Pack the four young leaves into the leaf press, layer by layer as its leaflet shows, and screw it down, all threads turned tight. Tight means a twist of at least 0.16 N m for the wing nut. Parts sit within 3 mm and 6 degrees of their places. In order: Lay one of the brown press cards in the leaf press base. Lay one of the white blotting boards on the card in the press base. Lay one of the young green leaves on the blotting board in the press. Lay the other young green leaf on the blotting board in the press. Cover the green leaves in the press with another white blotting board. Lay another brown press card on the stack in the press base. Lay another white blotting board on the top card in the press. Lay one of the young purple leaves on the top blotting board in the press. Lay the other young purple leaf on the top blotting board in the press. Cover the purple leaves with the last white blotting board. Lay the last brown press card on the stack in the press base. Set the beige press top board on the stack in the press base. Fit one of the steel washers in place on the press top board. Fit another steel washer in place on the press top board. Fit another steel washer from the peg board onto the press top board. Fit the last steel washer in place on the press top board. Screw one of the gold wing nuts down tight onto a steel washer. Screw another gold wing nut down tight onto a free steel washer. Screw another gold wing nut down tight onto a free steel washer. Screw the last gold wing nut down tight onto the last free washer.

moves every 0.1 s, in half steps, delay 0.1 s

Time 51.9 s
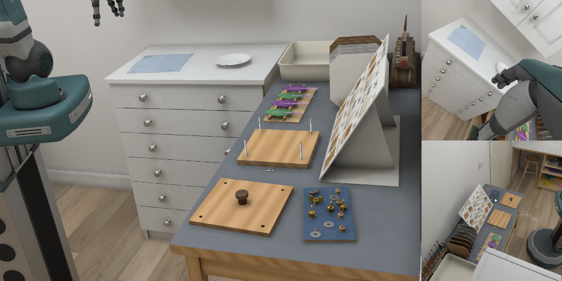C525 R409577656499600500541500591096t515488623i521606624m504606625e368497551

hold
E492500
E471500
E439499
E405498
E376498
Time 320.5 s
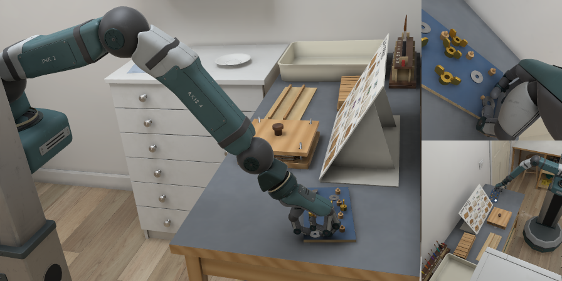C525 R535672480500600501596500470008t518530607i518562608m506544566e450554501

R501454518500496500500
R499450540500494500500
R501458570500488500500
R499474594500484500500
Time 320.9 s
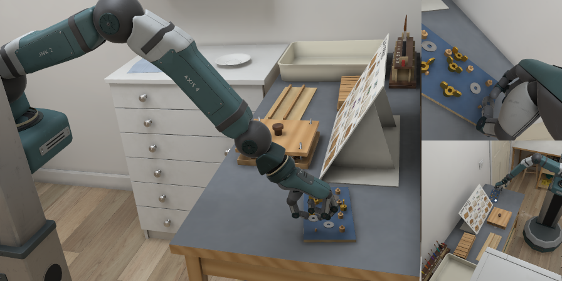C525 R535663486500600501596500473008t518530607i518562609m506545564e448547504

R500482606500482502500
R502482610500482502500
R502482610500482500500
R502482612500482500500
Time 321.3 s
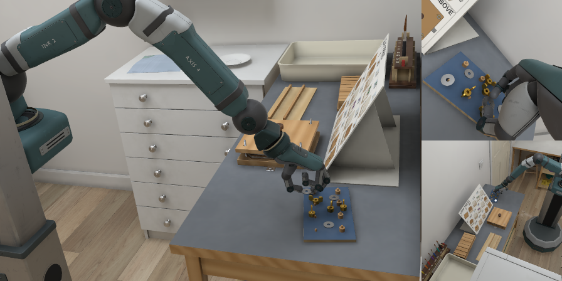C525 R535659507500600501599500486008t518530607i518562609m506545564e448541513

R502482612500482500500
R502482612500482500500
R502482610500482500500
R502484612500480500500
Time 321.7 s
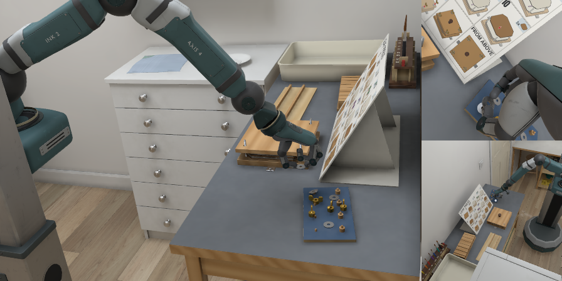C525 R536655529500600501600500499008t518530607i518562609m506545564e447538524

R508484612500482500500
R516488605500484500500
R523504585500486500500
R524518561500490500500
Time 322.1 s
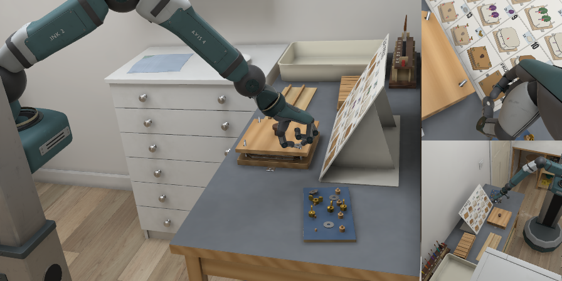C525 R538653550500600500599500512008t518530607i518562609m506545564e447538534

R517516533
hold
hold
hold
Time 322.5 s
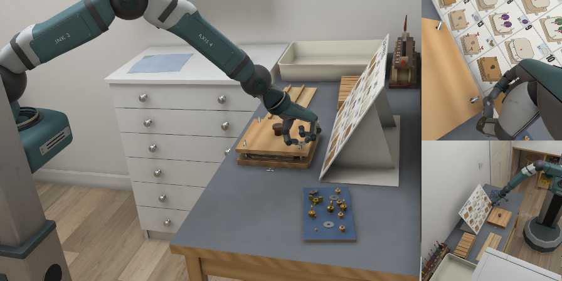C525 R541655556499600500599500515008t518530607i518562609m506545564e449544538

hold
R500500504
R498500510500498500500
R498502512
R500502512500498500500
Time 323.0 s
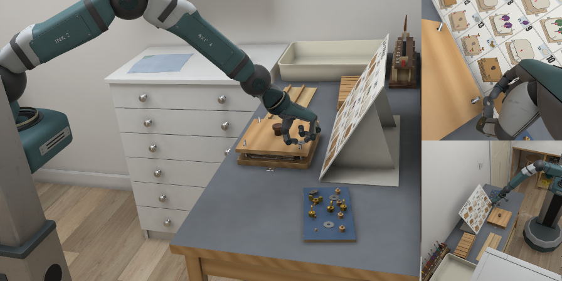C525 R541655557500600501599500516008t518530607i518562609m506545564e449544538

R500502512500498500500
R499502514500496500500
R499502514
R500502508500498500500
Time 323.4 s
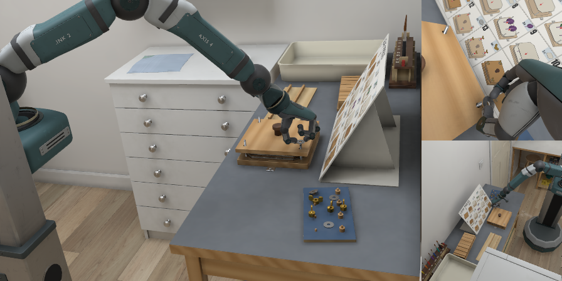C525 R541656560500600500598500518008t518530607i518562609m506545564e449544539

R500502502
R500504500
R500508500
R500512500
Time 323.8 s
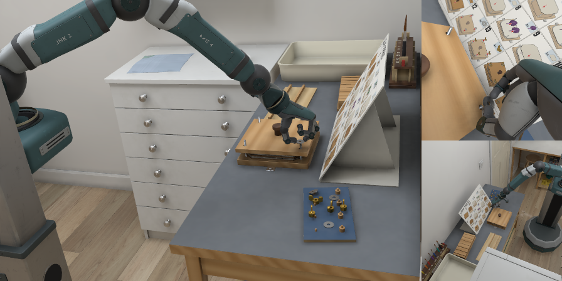C525 R541656561500600500598500518008t518530607i518562609m506545564e449545540

R500514500
R500514500
R498512500
R498510500
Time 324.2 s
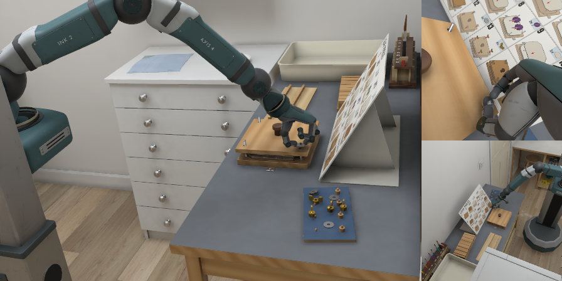C525 R541659561499600500598501518008t518530607i518562609m506545564e450547540

R500510500
R500508500
hold
hold
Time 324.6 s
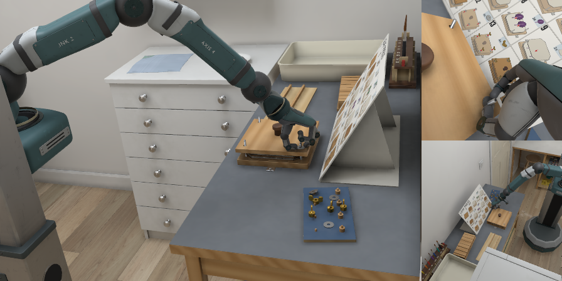C525 R541661561499600500598501518008t518530607i518562609m506545564e450548540

Rt500502499i501495498
Rt500501499i500498499
Rt500499500i500501500
Rt500496500i500503500
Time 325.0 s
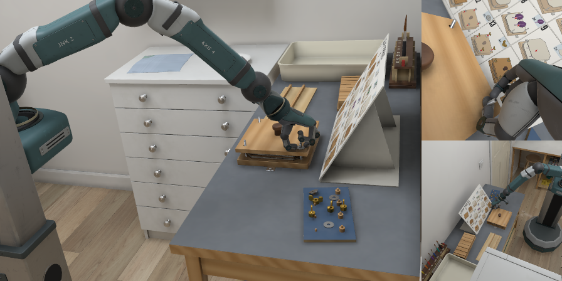C525 R541661561500600500598500518008t518530607i518562609m506545564e450548540

Rt499494500i499506500
Rt499496500i499508500m500499504
Ri499507499m500500506
Rt500501500m500500506
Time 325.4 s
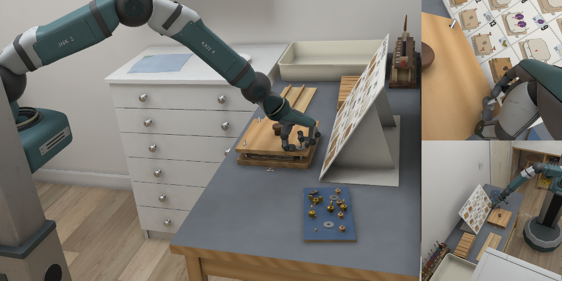C525 R541661561500600500598500518014t517526607i518566609m506545564e450548540

R500496500i499501499m500500506
R500476500i500498500
R498456494t500498499i500499500
R489456464498504500500i500501500m500500501
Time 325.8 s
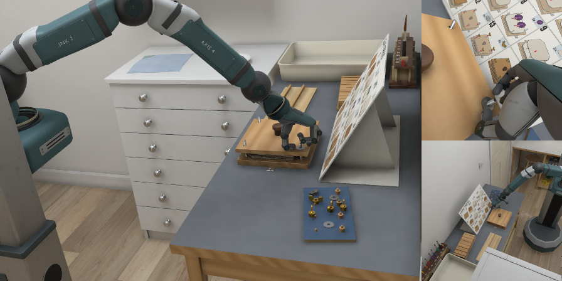C525 R541659561499600500598500518016t517526607i517570608m506544573e450547540

R480472433498506500500i500501500
R483492407496510498500t500499500m500500501
R492506394496512498500
R502516388494512500500
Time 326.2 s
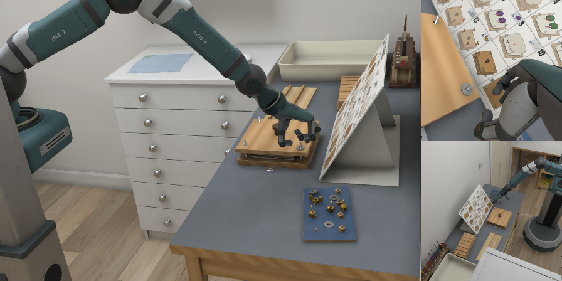C525 R538653549500600499599500514018t517524606i517571608m506544574e447539534

R508518388494512500500
R510520386496512500500
R510518386496514500500
R510520386496512500500
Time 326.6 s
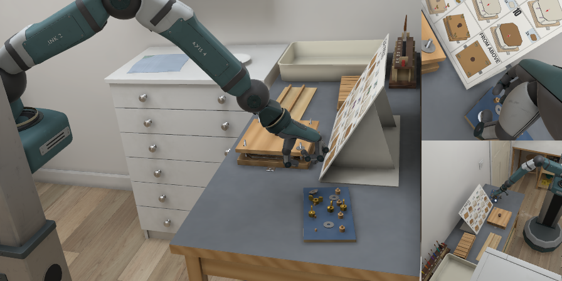C525 R539657526500600495600500505019t517524606i517571608m506544574e449541524

R510518386494512500500
R510520386494512500500
R510518388496512498500
R508524400496510498500
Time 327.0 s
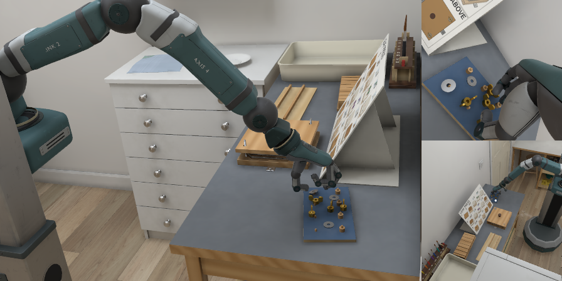C525 R541660506499600493600500497019t517524606i517571608m506544574e450546514

R507526420496508500500
R504520452
R501508480
hold
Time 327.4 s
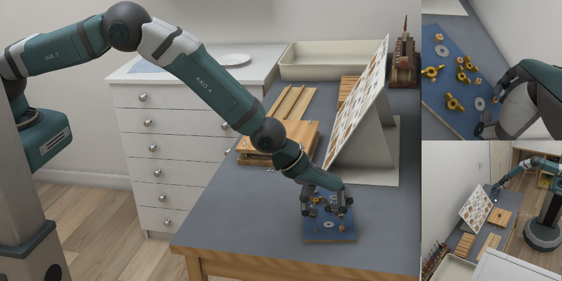C525 R543666487498599490600501490019t517524606i517571608m506544574e451553506

hold
R504512504
R508526508500498500500
R506534508
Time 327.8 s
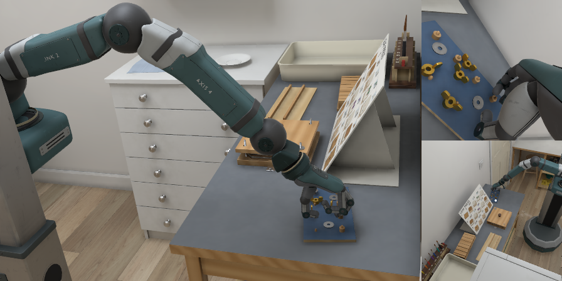C525 R543666487499599490600500490019t517524606i517571608m506544574e451554506

R502530504
R500518502
hold
R500500500
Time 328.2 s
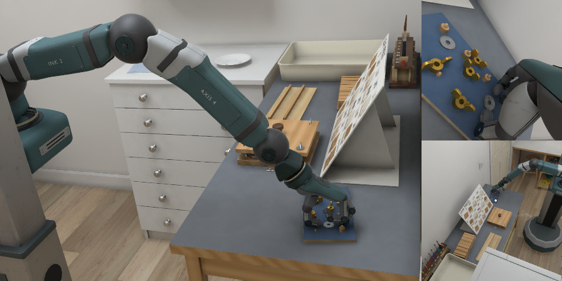C525 R544672488499599490600500491018t517524606i517570607m506544574e453559506

hold
Rt500505500i500495500
hold
hold
Ri500495500
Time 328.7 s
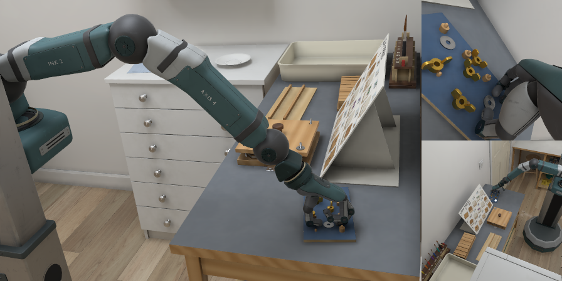C525 R544672488499599490600500491013t517528606i517566607m506544574e453559506

hold
Rt500502500i500495500
Rt501503500i501495500
Rt500501500i500499500
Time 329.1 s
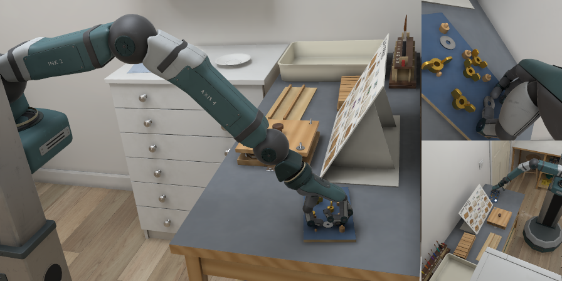C525 R544672488499599490600500491009t517529606i518562608m506544574e453559506

Ri500498499m500500499
R500504500t500502499i500497498m500500497
hold
R500504500t501504498i501495498m500500497
Rm500500497
Rm500500497
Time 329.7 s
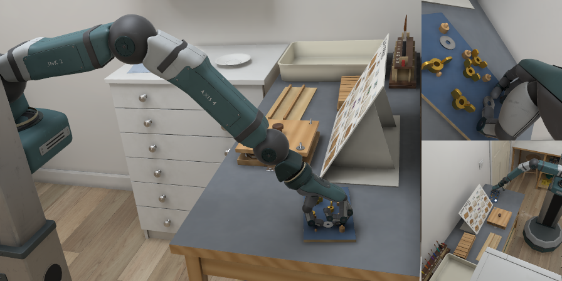C525 R544672488499599490600500491009t517530607i518562608m506544571e453559506

hold
Rm500500497
hold
hold
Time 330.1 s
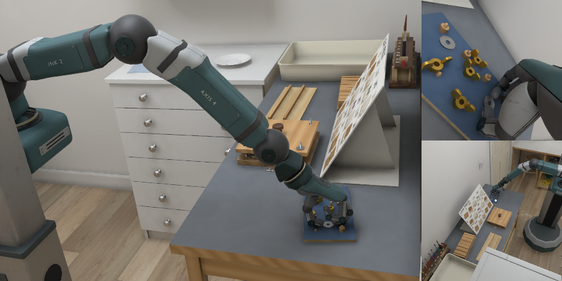C525 R544672488499599490600500491009t518530607i518562608m506544567e453559506

R500488500m500501498
R498472504
R499454518500496500500
R493450538500494500500
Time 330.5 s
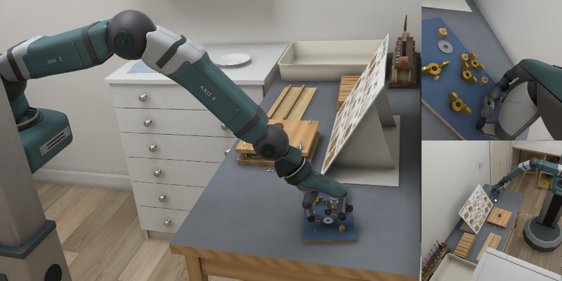C525 R544669488499599490600500492009t518530607i518563608m506545565e452557507

R490458566500490500500
R487472591500486500500
R488480605500482500500
R488480609500482500500
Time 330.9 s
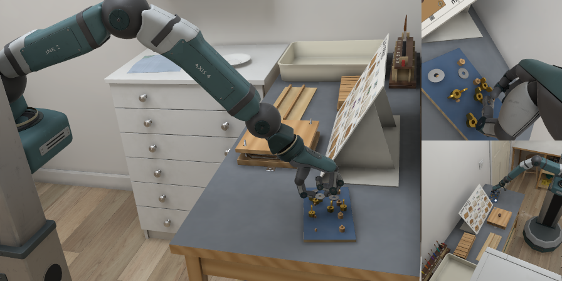C525 R542661503500599489600500500009t518530607i518563608m506545565e450548512

R486480609500482500500
R486480609500482502500
R486482609500482502500
R488480611500482500500
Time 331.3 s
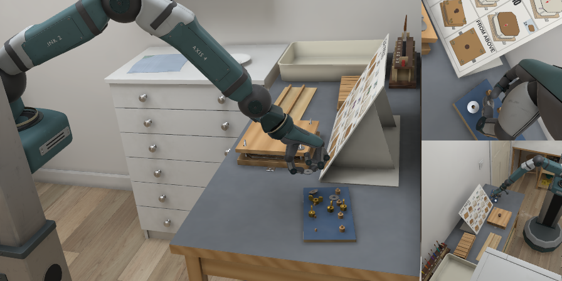C525 R539657525501599489599500513009t518530607i518563608m506545565e449542523

R492484610500482500500
R500484610500482500500
R510488610502484500500
R520492609502484500500
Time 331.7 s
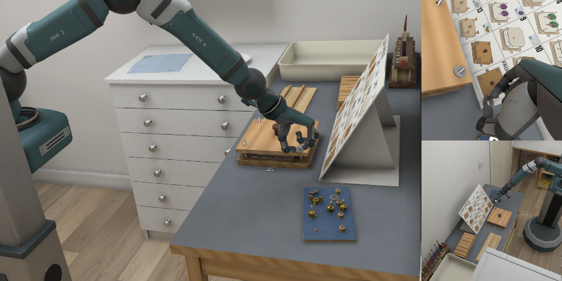C525 R538654544503599489597500524009t518530607i518563608m506545565e447539533

R530496607500484500500
R538498605500484500500t499503498
R542498603500486500500
R542500603500486500500
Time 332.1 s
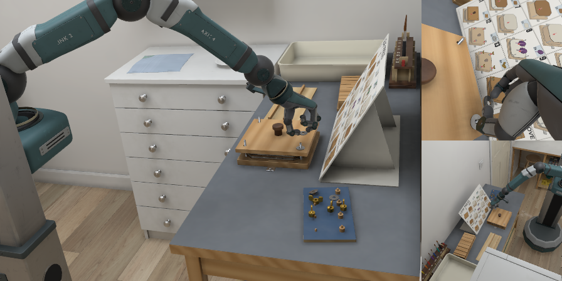C525 R545652568504599490593500537009t518530607i518563608m506545565e449545542

R542500603500488500500
R542502599502488498500
R535510581502492498500
R524520559502494498500
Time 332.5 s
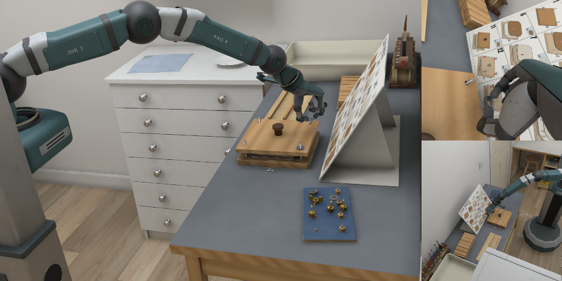C525 R554653588504599490589501545009t517530607i518563608m506545565e451561551

R513516532500496498500
hold
hold
hold
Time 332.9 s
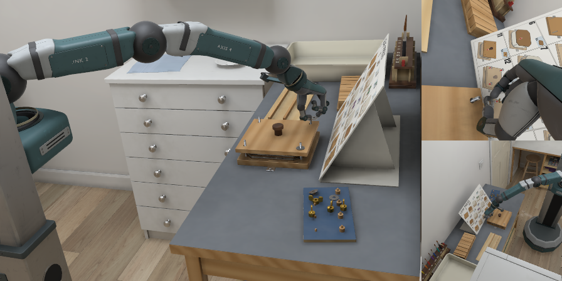C525 R556655594505599490588500547009t517530607i518563608m506545565e451574554

R498500502
R496502506
R494500508500500500500
R492500510
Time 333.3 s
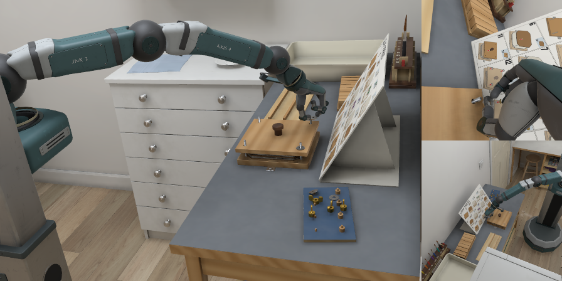C525 R556656595505599491588500547009t517530607i518563608m506545565e451573554

R492500510500498500500
R492502510
R494502510
R496502508
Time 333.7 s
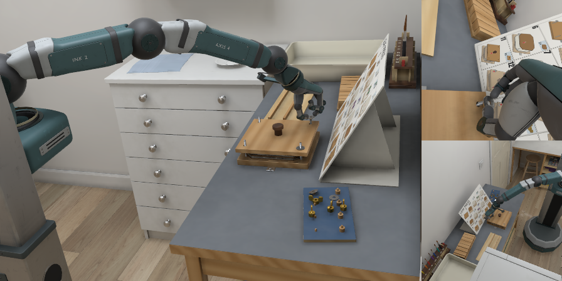C525 R554656597505599491588500548009t517530607i518563608m506545565e451572555

hold
R498506502500500500500
R498510502
R500512500
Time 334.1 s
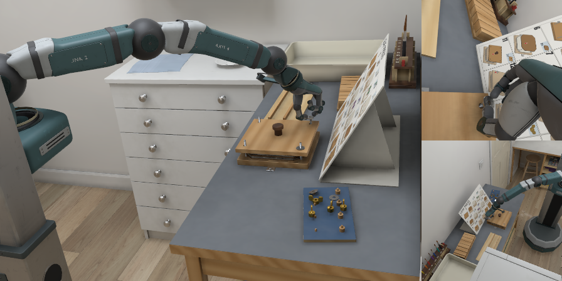C525 R554657597505599491588500548009t517530607i518563608m506545565e451572555

R500512500
R498514498
R498518500
R498518500
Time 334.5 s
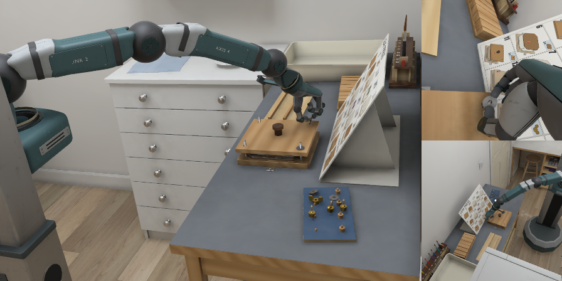C525 R554658597505599491588500548008t517531606i518562607m506545565e451574556

R500500500500500500500
hold
hold
hold
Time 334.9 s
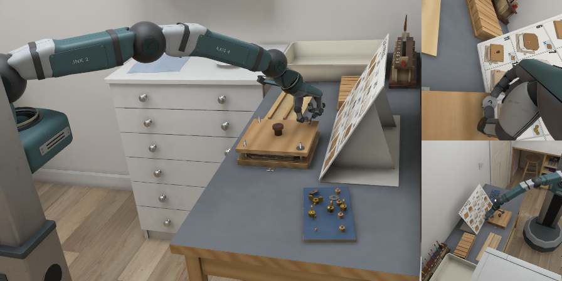C525 R554658598505599491588499548008t517531606i518561607m506545565e451574556

hold
hold
R498502500
R498506500
R498510498
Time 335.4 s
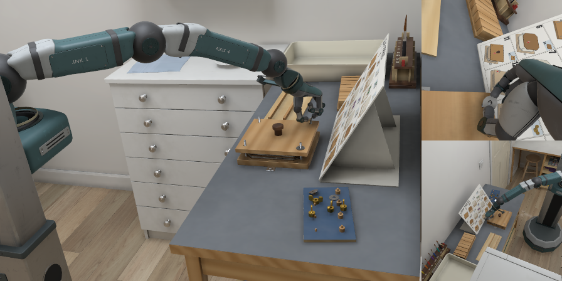C525 R554658598505599491588499548008t517531606i518561607m506545565e451574556

R498514498
R498518498
R498518498
Rt501501500i500497500
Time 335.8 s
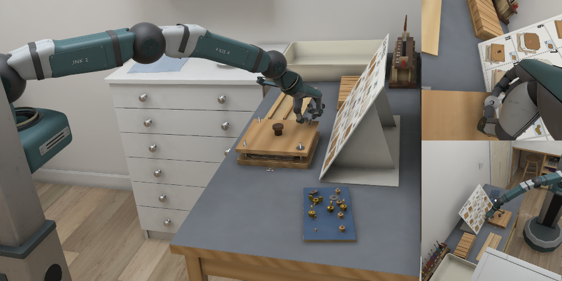C525 R554660598505599491588500548006t517532605i518560607m506545565e451575556

R500498500t501502500i500498500
hold
Rt500502500i500497500
Rt500502500
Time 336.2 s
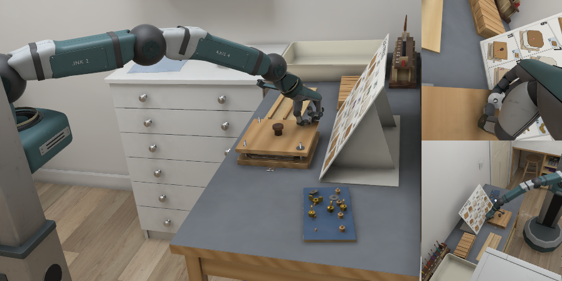C525 R554661597505599491588500548002t518534605i519557607m506545565e451576556

hold
Rt500502500i501497499
Ri501496499
Rt500502500
